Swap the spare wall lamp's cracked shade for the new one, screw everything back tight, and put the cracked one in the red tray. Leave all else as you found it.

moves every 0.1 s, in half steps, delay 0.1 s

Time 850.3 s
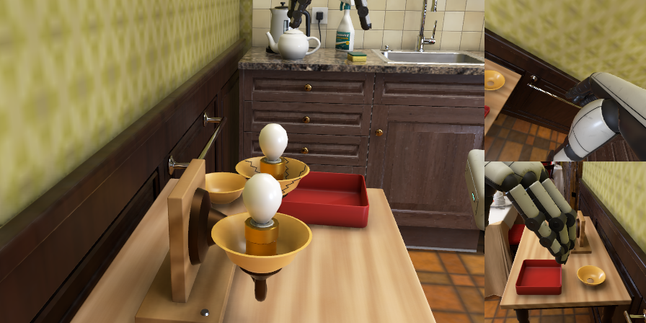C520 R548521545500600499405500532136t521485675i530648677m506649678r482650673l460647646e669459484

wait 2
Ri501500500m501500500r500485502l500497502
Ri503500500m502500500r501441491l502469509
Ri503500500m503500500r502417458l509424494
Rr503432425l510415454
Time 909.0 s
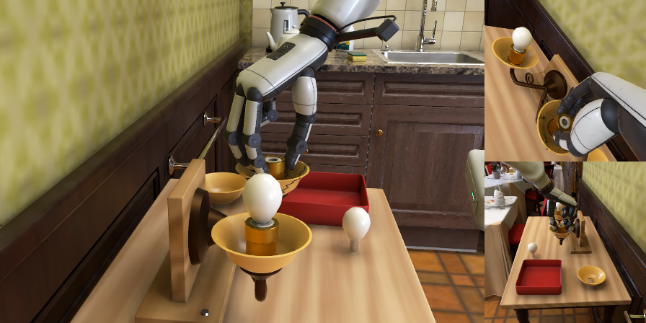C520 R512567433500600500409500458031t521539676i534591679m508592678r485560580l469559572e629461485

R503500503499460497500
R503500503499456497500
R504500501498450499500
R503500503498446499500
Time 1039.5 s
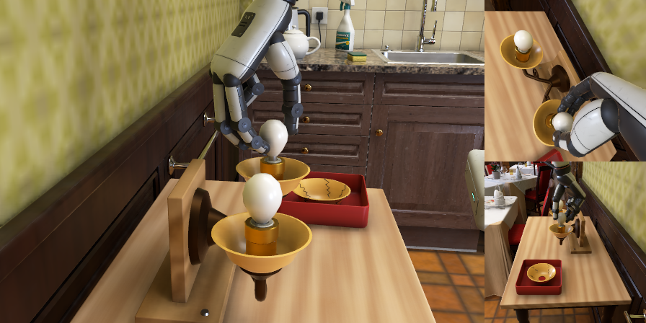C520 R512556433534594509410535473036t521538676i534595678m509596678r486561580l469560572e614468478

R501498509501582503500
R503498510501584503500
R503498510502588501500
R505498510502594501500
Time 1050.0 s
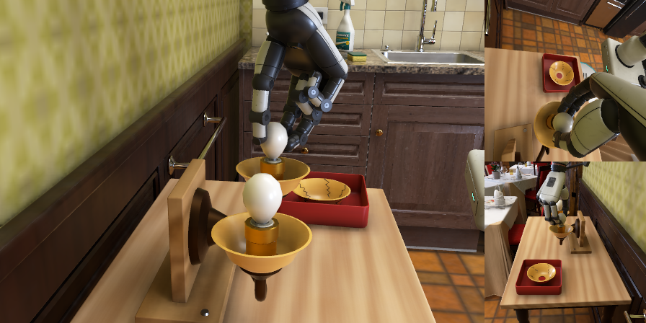C520 R512557433473594479573534560036t521537676i534594678m509595678r486561580l469560572e603478469

R507496494498600499500
R506496496496584499500
R503498497496562500500
R503496499496534500500
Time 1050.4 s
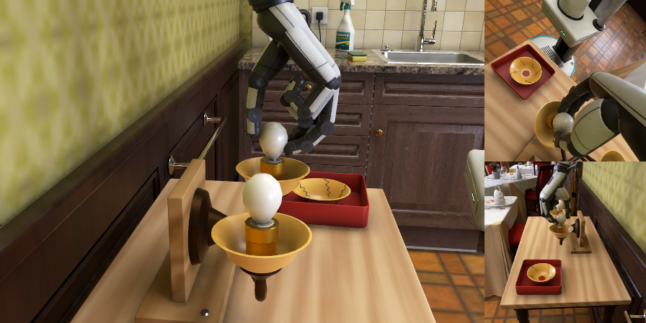C520 R512558433466594504594534495036t520537676i534594678m509595678r486561580l469560572e598482469

R504496501
R504496501497500501500
hold
R504496501498500499500
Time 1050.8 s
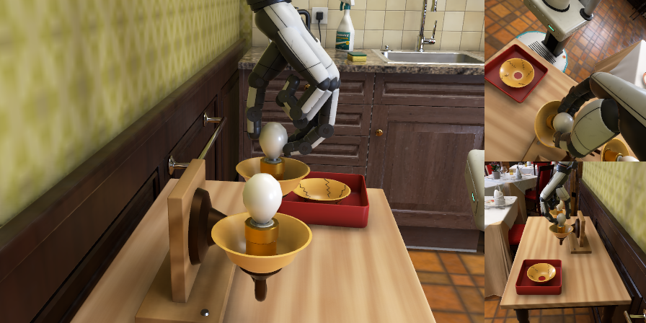C520 R512558433466594505593534490036t520537676i534594678m509595678r486561580l469560572e598481470

hold
Ri498490497m500490497
R504498501500500500500
hold
hold
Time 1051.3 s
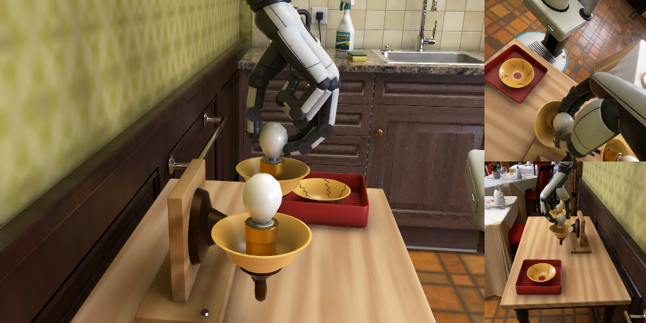C520 R512558433466594505593534489036t520537676i533594678m509595678r486561580l469560572e598481470

hold
Rt504518495i499492497m500492497
R502496501498498499500t502508498i500496499m500496499
R502496501498496499500t500499500i500501500m500501500
R504496501497492501500
R503496503499472502500t500499500i499502500m500502500
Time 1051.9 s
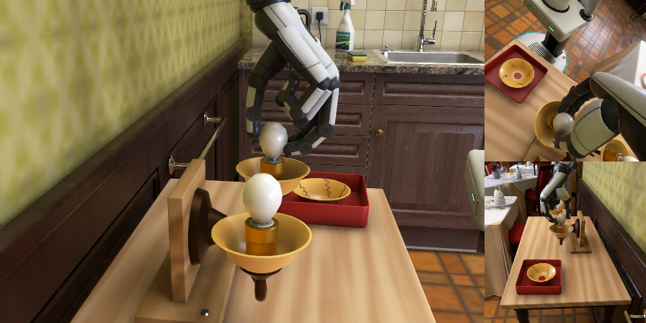C520 R512558433466594504594534491039t520535676i534595678m509596678r486561580l469560572e597482470

R502496505500448500500t500498500i500502500m500502500
R500498504501424498500t500496500i500504500m500504500
R500498506501406498500m500503500
R498498506500396500500t501498500r500497504l501497503
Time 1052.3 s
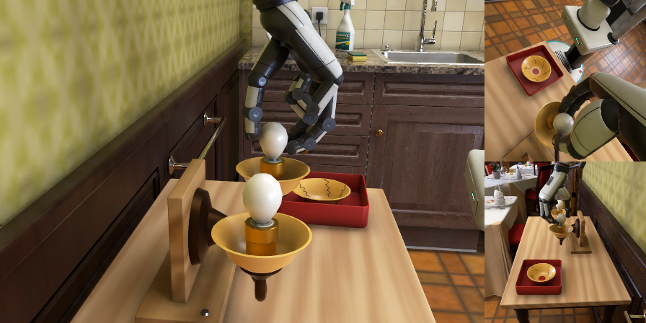C520 R512557433468594489589534531046t520532676i533599678m509600678r486561580l469560572e599481469

R496498505500392500500t501500500i500501500r500496505l500498504
R496498505503392499500r500498509l501497508
R496498505503390499500t501501500i500501500r500499506l501499505
R495498502502390501500
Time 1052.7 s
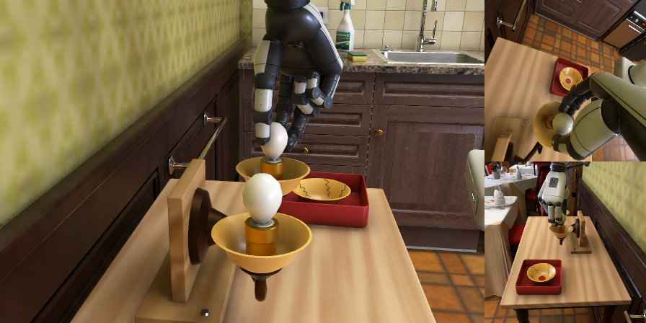C520 R512557434490594467530534589047t521532676i533600678m509601678r486557588l469556580e606475470

R494498500502392501500r500500503l501500502
R494496498502392501500r500500503l500500502
R495498496499392502500r500500503l500500502
R497498497499392502500r500500503l500500502
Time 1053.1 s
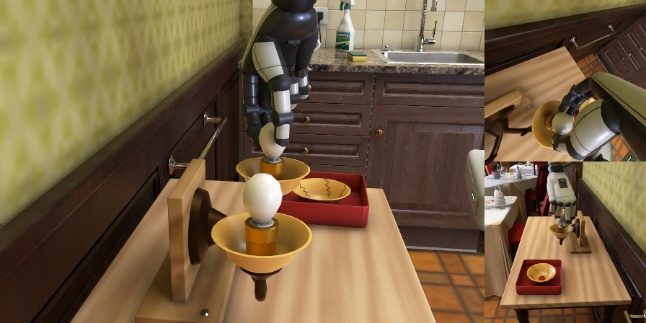C520 R512557433514594469464534587047t521532676i533601678m509601678r486557591l469556582e611471472

R498496495499394502500l501500502
R498496493499398502500
R498498493499404502500l501499501
R500498494497408501500
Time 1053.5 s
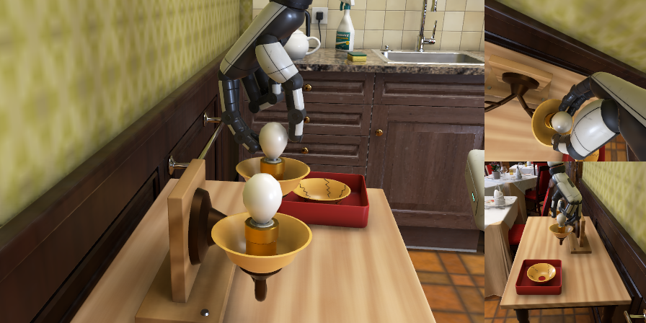C520 R512557433533594488413535536047t521532676i533601678m509601678r486557594l470556584e615468476

R500496494497414501500
R501496496497418501500
R502498494497420501500
R504498495497422501500
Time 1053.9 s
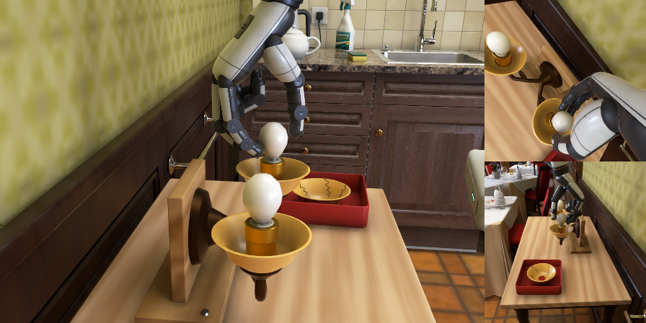C520 R512557433533594513412535469047t521532676i533601678m509601678r486557594l470555585e614468478

R504498495497424501500
R506498496496424499500
R506498496496422499500
R505498498498420499500
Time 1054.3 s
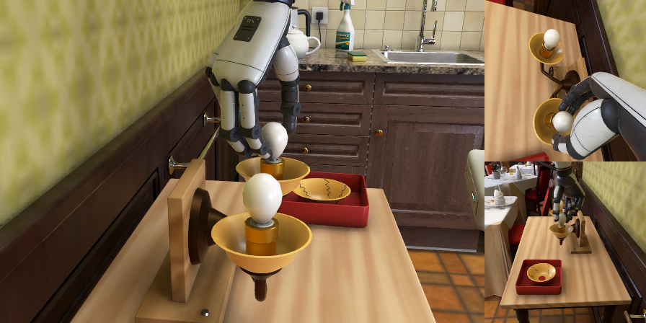C520 R512557433523594527438535430047t521532676i533601678m509601678r486557594l470555585e611470478

R507498498498420499500
R509498499499418497500
R509498499499418497500
R507498498499416497500
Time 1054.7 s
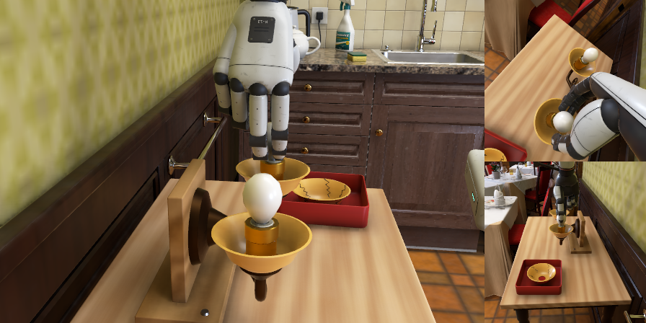C520 R512557433503594535490535407047t521532676i533601678m509601678r486557594l470555585e606473477

R508498501499414497500
R507498503501412498500
R507496503501416498500
R507498503501426496500
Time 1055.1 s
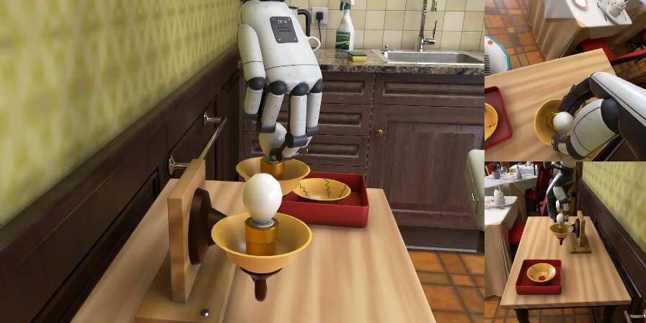C520 R512557433479594528555535424047t521532676i533601678m509601678r486557594l470555585e600478474

R505498504501442496500
R504500501501468498500
R503498499501490498500
hold
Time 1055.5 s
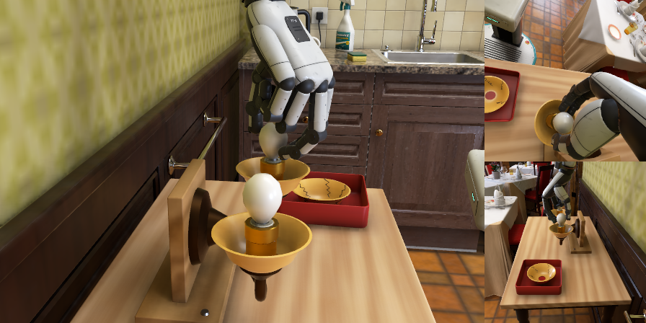C520 R512557433473594521574534442047t521532676i533601678m509601678r486557594l470555585e599480472

hold
Rt500502500i500498500m500497500
Rt500505500i500496500m500494500
Ri500496500
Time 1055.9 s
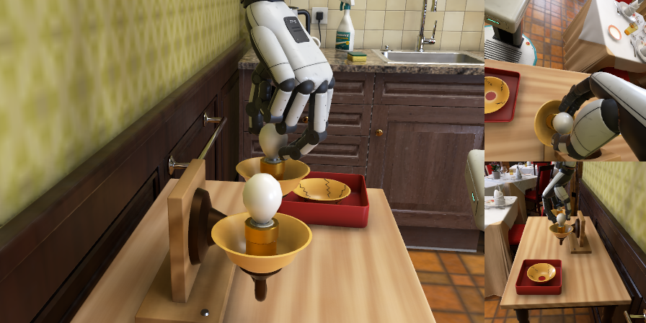C520 R512557433474594522574534442045t521533676i533600678m509599678r486557594l470555585e598480472

Rt500504500i500496500m500494500
Rt500499500i500496500m500500499
R502498501500506500500i500495500
R500498500500526500500t501508498i500498499m500494498r500500499l500501499
R498498499499546502500t502518496i499495498m500490497r500500496l500500496
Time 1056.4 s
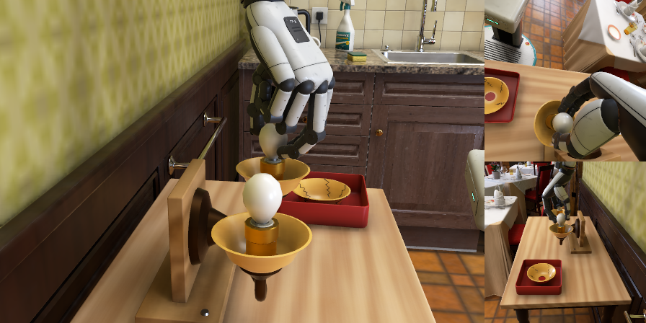C520 R512557433474594522573534440040t521534677i534595678m509597678r486557594l470555585e598480472

R498498499499566502500t502518496i499494498l501501496
R496498499499578502500t501519496i499492498m500490497r500500496l501501496
R496498500499584502500t501520495i499491498m499488497r500500496l501501496
R496498500499586504500t501521495i498490498r500500496
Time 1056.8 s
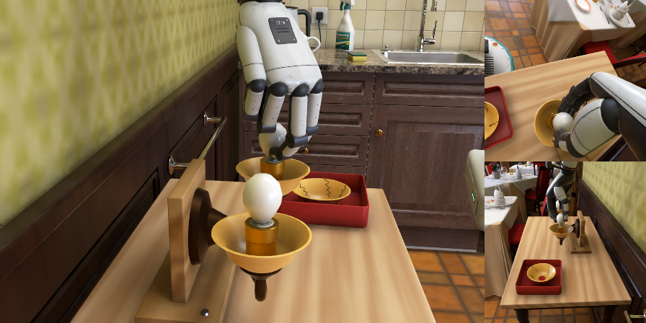C520 R512557433487594532539535415036t522537676i534595678m509596678r486557590l470556580e600478474

R495498502499584504500m499488496r500501496l500501497
R494498504499582504500m500488496r500501496l500501497
R496498505499582504500
R496500505499580504500r499501496l500501497
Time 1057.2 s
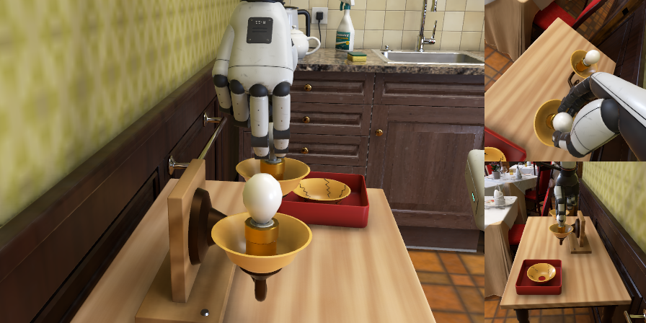C520 R512557432509594534480535409036t522538676i533595678m508595678r486558584l470558576e605474477

R495500507500578504500
R497498507500576504500
R497498507501574503500r500502498l500501499
R499500508501576503500
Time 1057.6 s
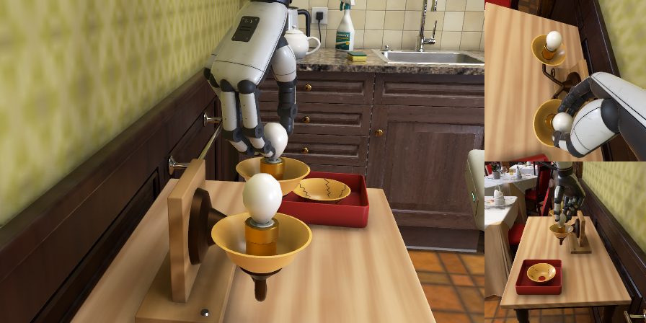C520 R511557432526594523431535436036t522538676i533595678m509595678r486558581l469559573e611470478

R499500508501576503500
R501498509501576503500
R501500509502580501500
R503500510502582501500
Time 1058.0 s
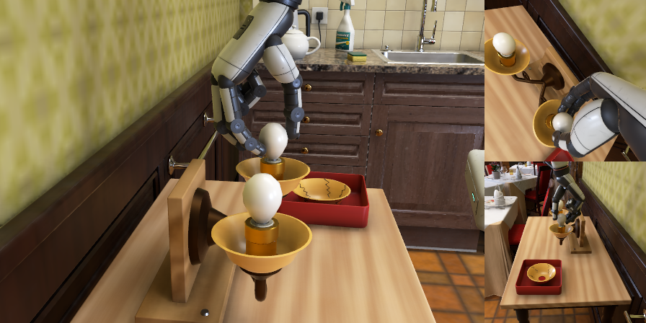C520 R511558433534594505408535484036t522538676i533595678m509595678r486560580l469560572e615468478

R503498510502586501500
R505498508502590501500
R507498509502596501500
R507498509502602501500
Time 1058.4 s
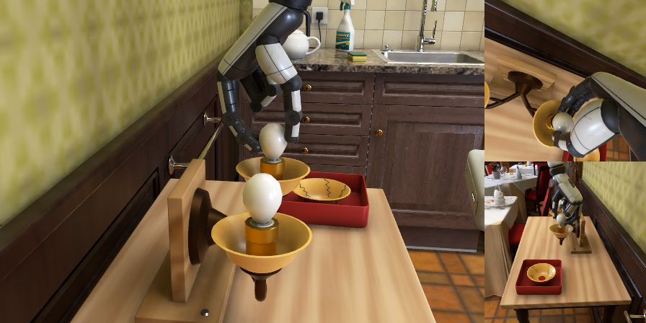C520 R511558433530594483417535544036t522538676i533595678m509595678r486560580l469560572e615468477

R508498507503604499500
R509498505501604498500
R511498504501606498500
R510498502501606498500
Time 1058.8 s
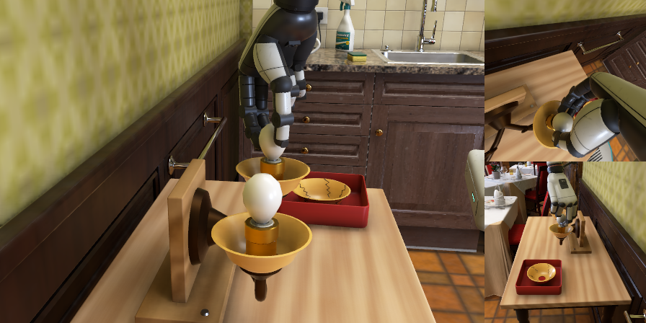C520 R511558433509594467473535590036t522537676i533594678m509595678r486560580l469560572e612471473

R511498500501602498500t499522494i499491497r499501499
R509498499501594498500
R507498498499574497500
R506498500498554499500
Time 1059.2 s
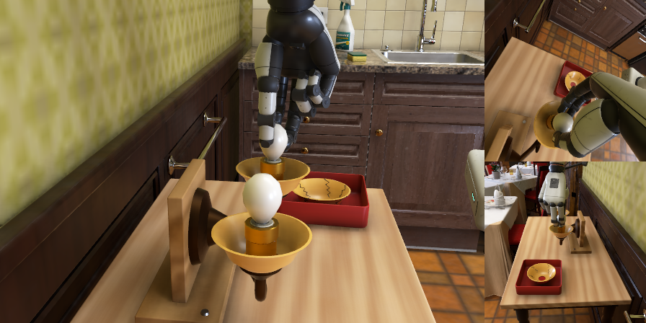C520 R512558433483594470543534584036t521537676i534594678m509595678r485561579l469560572e605476469

R506498500498542499500
R505498498498538499500t504521494i499492498r500501500
R505498498498538499500
R505498498498536499500
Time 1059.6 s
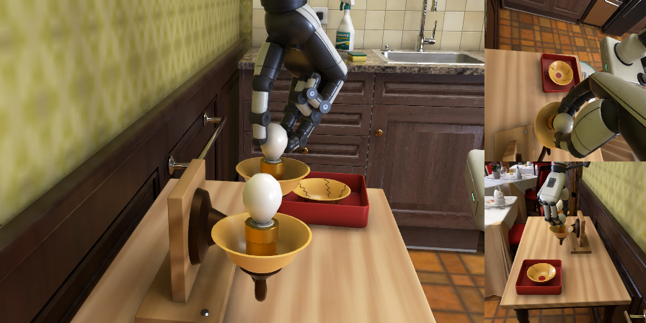C520 R512558434474594478570534562036t518537676i534593677m509595678r485561579l469560572e602478469

R505498498498536499500
R505496498498538499500
R503496497498538499500t507522495m499487495
R503496497497536501500
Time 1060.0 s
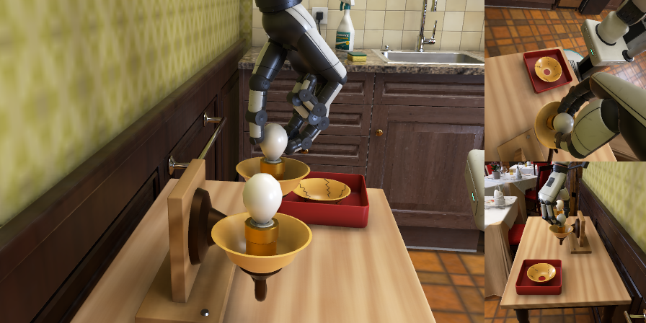C520 R512558434469594486585534541036t517537676i534593677m509595678r485561579l469560572e600480468

R503496497497528501500
R502498501500494500500t510521495
hold
hold
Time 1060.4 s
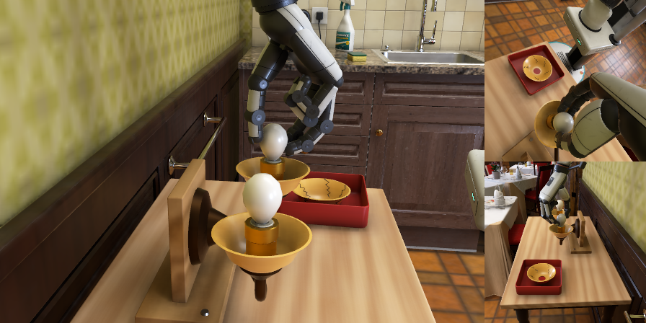C520 R512558433468594491590534529035t517538676i535595678m508595678r485561579l469560572e599481468

Rt508521495i497490498
hold
Rt506516497i498492498m500491497
Rt502505499i500497499m500497499
Rt500499500i501500500m500501500
Rt500499500i501501500m500501500
R502496505500500500500t500498500i500502500m500502500
R503486503t501498500i500502500m500502500
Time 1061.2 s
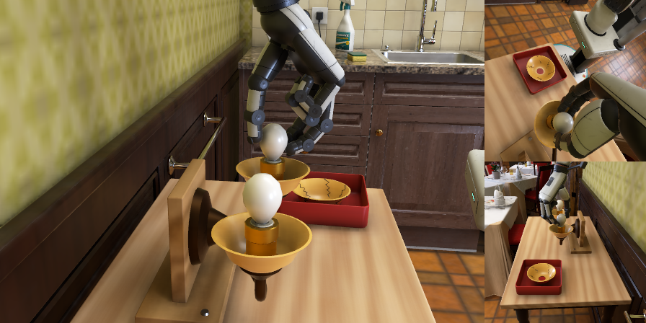C520 R512558433468594490589534532039t518536676i535596678m508597678r485561579l469560572e599481468

R501470503t501495500i500505500m500505500r500499502l500499502
R504444501t502490500i499511500m500511499r500500505l500500504
R513424500500496500500t502485500i499515500m501517498r500499506l501498504
R546420498500464500500t502483500i499517500m501518499r501495506l501497508
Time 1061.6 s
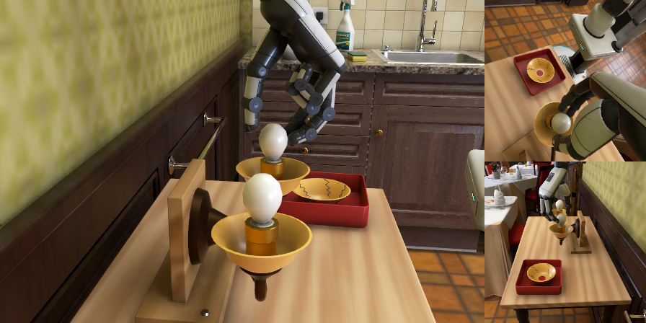C520 R512552434468594490589534532051t519530676i535603678m508604678r486560582l468559574e599481469

R579428495500430500500t501483500i500517500m500516500r500496506
R593440496500414500500t500483500i500517500m500514501r500498505l500500504
R589454497501416498500t500487500i500512500m500511501r500500503l501500502
R572470497501436496500m500506500r500500503l501500502
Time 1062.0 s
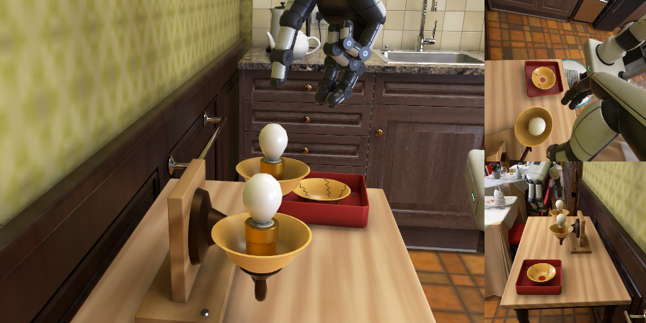C520 R525536432474594476567535565096t521508676i534626678m509626678r486556590l469556582e614469472

R555482497503458497500
R535496498503480497500i500501500r500501502l501499502
R520502499501494498500
R508504501
